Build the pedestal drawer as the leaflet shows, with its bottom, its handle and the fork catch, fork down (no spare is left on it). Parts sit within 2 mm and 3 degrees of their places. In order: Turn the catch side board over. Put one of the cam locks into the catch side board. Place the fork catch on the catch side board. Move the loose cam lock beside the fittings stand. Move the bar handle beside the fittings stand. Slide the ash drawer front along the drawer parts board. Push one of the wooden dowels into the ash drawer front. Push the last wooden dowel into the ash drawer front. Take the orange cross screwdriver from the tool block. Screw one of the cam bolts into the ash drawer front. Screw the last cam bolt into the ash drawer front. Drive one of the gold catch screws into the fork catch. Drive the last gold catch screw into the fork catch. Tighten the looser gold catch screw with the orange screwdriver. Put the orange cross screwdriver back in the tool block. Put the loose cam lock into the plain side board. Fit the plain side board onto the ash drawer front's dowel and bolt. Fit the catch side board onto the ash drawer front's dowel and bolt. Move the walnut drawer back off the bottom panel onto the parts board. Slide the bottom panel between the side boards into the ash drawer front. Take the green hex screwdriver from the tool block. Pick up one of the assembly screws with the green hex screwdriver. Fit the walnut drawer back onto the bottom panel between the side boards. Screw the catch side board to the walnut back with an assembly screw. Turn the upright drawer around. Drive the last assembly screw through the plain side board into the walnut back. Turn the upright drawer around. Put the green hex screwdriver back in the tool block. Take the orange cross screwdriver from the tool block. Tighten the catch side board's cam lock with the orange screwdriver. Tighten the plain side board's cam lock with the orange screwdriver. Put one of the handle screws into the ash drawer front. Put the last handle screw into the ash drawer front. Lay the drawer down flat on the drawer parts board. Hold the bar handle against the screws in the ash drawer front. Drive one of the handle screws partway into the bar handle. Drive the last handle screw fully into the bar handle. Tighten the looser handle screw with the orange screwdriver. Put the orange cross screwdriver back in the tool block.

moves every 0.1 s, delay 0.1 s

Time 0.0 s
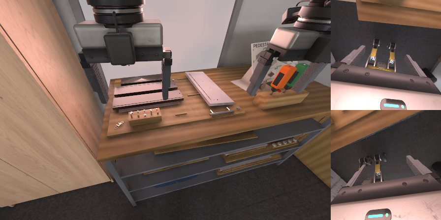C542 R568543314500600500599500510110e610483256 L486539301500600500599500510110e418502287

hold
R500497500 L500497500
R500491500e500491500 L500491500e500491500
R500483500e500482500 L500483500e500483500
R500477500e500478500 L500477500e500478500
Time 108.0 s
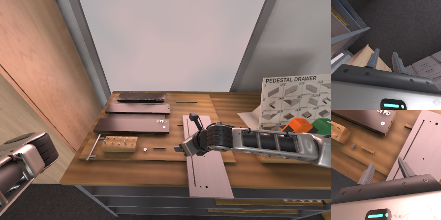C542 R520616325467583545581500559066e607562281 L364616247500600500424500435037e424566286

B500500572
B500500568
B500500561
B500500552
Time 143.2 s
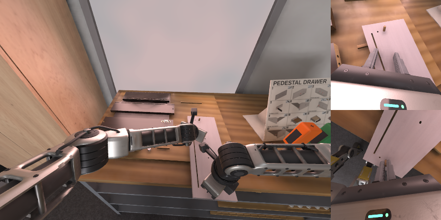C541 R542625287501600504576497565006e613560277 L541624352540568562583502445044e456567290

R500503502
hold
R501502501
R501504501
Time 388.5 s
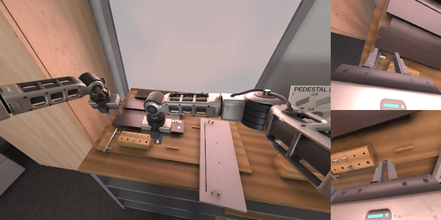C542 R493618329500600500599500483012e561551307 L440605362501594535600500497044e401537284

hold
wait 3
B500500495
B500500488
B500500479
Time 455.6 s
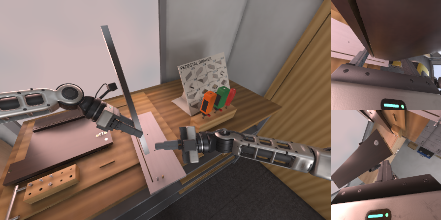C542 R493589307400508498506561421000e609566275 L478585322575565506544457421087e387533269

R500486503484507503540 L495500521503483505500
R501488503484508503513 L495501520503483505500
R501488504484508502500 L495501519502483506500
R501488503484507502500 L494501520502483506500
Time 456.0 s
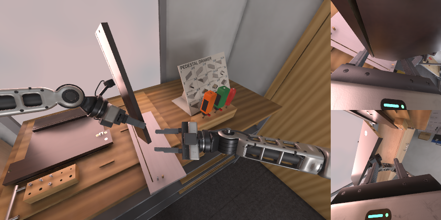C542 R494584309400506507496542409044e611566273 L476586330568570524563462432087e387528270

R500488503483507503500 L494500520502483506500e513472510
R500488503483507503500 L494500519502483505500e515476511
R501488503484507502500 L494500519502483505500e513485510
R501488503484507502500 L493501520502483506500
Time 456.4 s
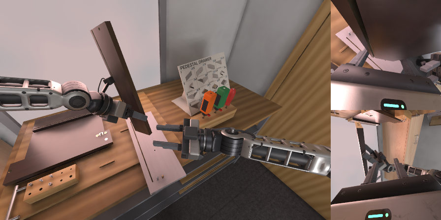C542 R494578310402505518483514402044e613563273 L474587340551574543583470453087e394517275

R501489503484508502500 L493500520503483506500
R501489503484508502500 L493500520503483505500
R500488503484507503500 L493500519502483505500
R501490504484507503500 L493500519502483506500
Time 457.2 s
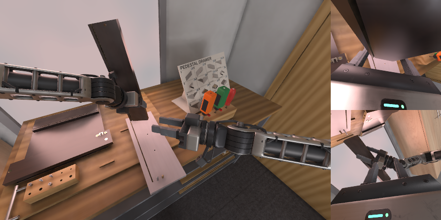C542 R495571314407512534464468412044e615559273 L468588355513577563599486497087e404517284

R503500512484507502500e498501502 L493500518502483506500
R503500512484507503500e497502502 L493500517502483505500
R502501512484507503500e497501503 L493499516503483505500
R503501512485507502500 L493500515502484506500
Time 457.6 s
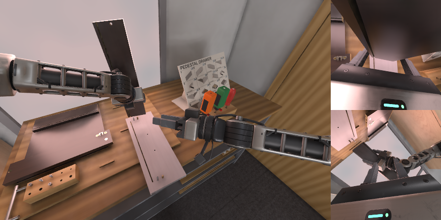C542 R496571320410517541457446427044e614559275 L465589363490575565597493523087e414519290

R503501511485507502500 L494501515502485506500
R502503510484508502500 L496505511502488504500
R502506508484508502500 L497509507501492503500
R502509504484507502500 L498513504501496501500
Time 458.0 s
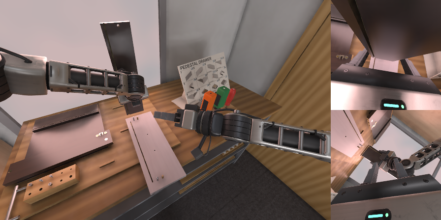C542 R497572324415525545452430448044e612559276 L462591369471572563591499542087e424522295

R501512502484507502500 L499516502e507507503
R500513501484507502500 L500513500500500500500e505505502
R501513501484507502500 L500508500
R501513501484507502500
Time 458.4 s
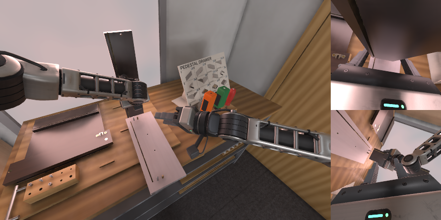C542 R497577325419534547450418473044e611561277 L462597370469572562590500544087e428525296

R501513501484507503500
R501513500484508503500
R501514500483508502500
R501513501484507502500 L500499499
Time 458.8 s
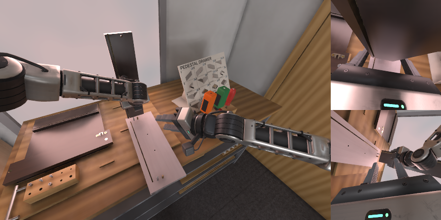C542 R498583326423543547452413500044e609564277 L462597370469572562590500544087e428526296

R501513501484507502500
R501514500483507502500
R501513500483507502500
R500513500484507502500
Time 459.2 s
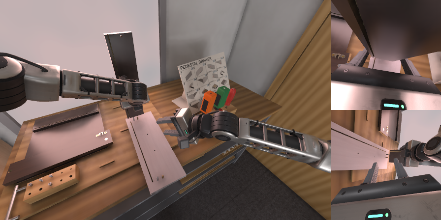C542 R498589326426552543456415527044e607566278 L462597370469572562590500544087e428526296

R500513500484507502500
R501513500484508502500
R501512499484508502500
R501513499484507503500
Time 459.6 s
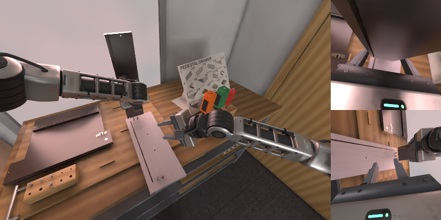C542 R498595326429559537463423552044e605568279 L462597370469572562590500544087e428526296

R501513500484507503500
R500513500483507502500
R500513499483507502500
R501512499484507502500
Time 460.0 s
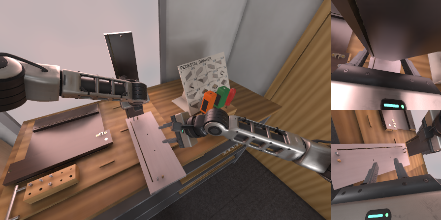C542 R498602326430566528474441576044e602570280 L462597370469572562590500544087e428526296

R501512499484507502500
R500512500484507502500
R500512500484507502500
R500512499484508502500
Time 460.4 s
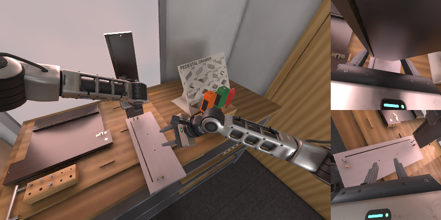C542 R499607326430569519485461591044e600572281 L462597370469572562590500544087e428526296

R500512499483508502500
R500512499483507502500
R500512499484507503500
R500515499485507502500
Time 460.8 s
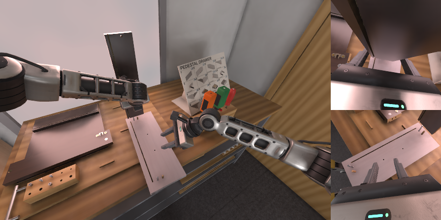C542 R498612325429570509497485599044e598574281 L462597370469572562590500544087e428526296

R500518499487506502500
R500523500491504501500
R500526500495502501500
R500523499
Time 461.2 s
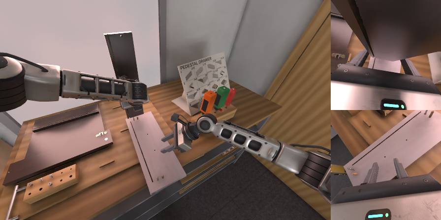C542 R498621325428570503504499600044e595577280 L462597370469572562590500544087e428526296

R500517500
R501511500
R502509499
hold
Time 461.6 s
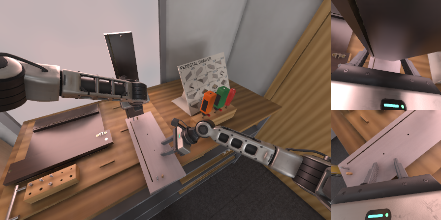C542 R498626326427568504504499600044e594579279 L462597370469572563590500544087e427526297

hold
hold
L500501501
L500502501
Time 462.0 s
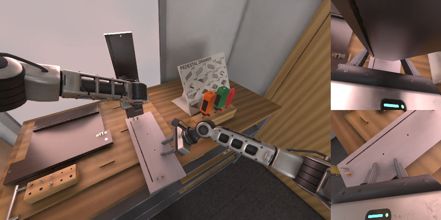C542 R498626326427568504504498600044e594580279 L462597370469572563590500544087e427526297

L500504501499500501500
R502509498 L500505502
L500505501
L500505501
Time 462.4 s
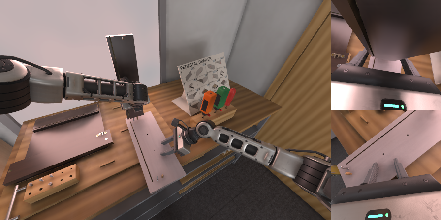C542 R498626326427568504504498600044e594580279 L462600371469572562590501544087e428528297

L500505501
L501505500
L501506500
L501507500
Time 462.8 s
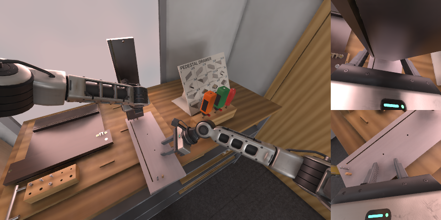C542 R498626326427568504504498600044e594580279 L462602371469572562590501544087e429529297

L501508500
L501509500
L501509500
L501509500
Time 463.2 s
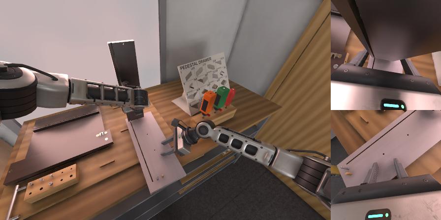C542 R498626326427568504504498600044e594580279 L462604371469571563590501544087e429530298

hold
hold
L501509500
L501511500
L500514499
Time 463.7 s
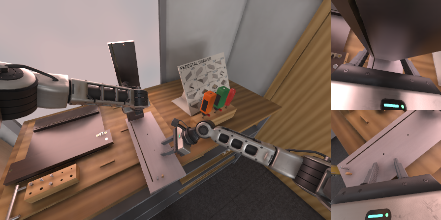C541 R498626326427568504504498600044e594580279 L462604371469571563590501544087e429531298

L500517498
L500520498
L500522497e505509501
L500524496e505509501
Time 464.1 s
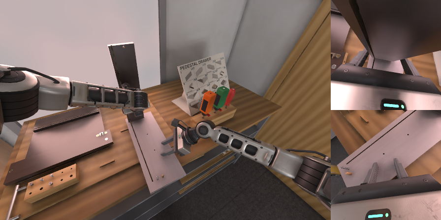C541 R498626326427568504504498600044e594580279 L461606372469571563590500544087e429532298

L500527495e505512501
L500528495
L500528494
L500529494
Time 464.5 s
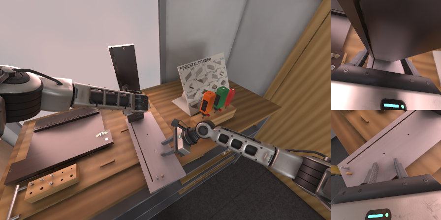C541 R498626327427568504504498600044e594580280 L461607372468569565590500544087e430533299

hold
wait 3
L500530494
L500531493
L499532493
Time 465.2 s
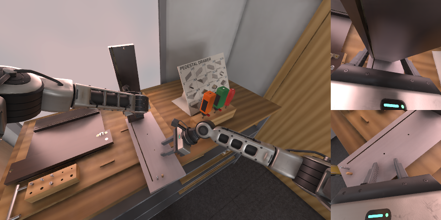C541 R498626327427568504504498600044e594580280 L461607372468568566590500544087e430533299

hold
L499533493
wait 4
L500531493
L500528494
R501507501 L500523495
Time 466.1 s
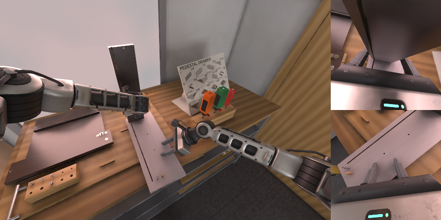C541 R498626327427568504504498600044e594580280 L461607372468568566590500544087e430533299

R501503501 L500517496
R501491500 L501510497
R501476500 L501505498
R500462500 L502502499
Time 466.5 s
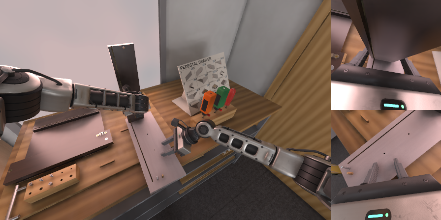C542 R499623325428569503504500600044e595578280 L461606371468569565590500544087e430532297

R500459499 L502500499
R500467500 L501499499
R500479500 L500500499497500498523
R500490500
